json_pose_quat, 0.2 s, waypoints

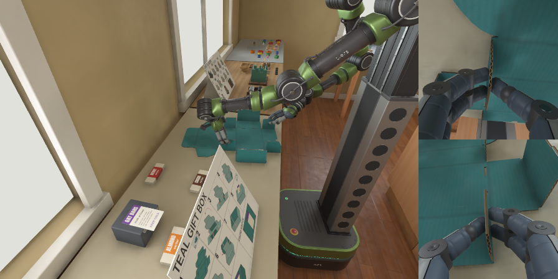R 345 -115 902, 82 0 -57, -1 -100 0, 0, tips 0 -8 145, 12 7 147, -12 8 147. L 587 103 913, -39 0 -92, 0 -100 0, 0, tips 0 9 144, 12 -6 147, -12 -6 146. Base. Camera 558 1026 1554, 10 -82 -57, -99 -10 -3
{"right": {"position": [0.345, -0.115, 0.902], "rotation": [0.001, 0.887, -0.003, 0.461], "gripper": 0.000, "thumb": [0.000, -0.008, 0.145], "index": [0.012, 0.007, 0.147], "middle": [-0.012, 0.008, 0.147]}, "left": {"position": [0.587, 0.103, 0.913], "rotation": [0.000, -0.980, 0.001, 0.197], "gripper": 0.000, "thumb": [0.000, 0.009, 0.144], "index": [0.012, -0.006, 0.147], "middle": [-0.012, -0.006, 0.146]}, "base": [0.000, 0.000, 0.000]}

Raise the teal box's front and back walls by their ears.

{"right": {"thumb": [0.000, 0.023, 0.124], "index": [0.012, -0.017, 0.132], "middle": [-0.012, -0.020, 0.131]}, "left": {"thumb": [0.000, -0.020, 0.125], "index": [0.012, 0.021, 0.131], "middle": [-0.012, 0.017, 0.132]}}
